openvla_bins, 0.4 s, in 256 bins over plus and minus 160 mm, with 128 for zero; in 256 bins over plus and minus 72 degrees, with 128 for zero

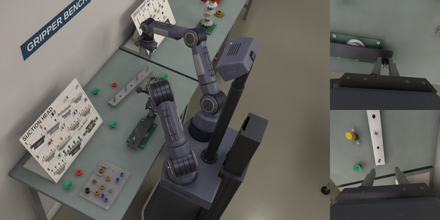R -114 -323 2100, -11 62 78, -82 -50 28, 56. L -70 12 1914, -12 62 77, 36 -70 62, 20. Base. Camera 1571, 12 -62 -77

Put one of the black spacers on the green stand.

128 128 128 128 128 128 129 127 131 132 128 128 128 80 128 128 128
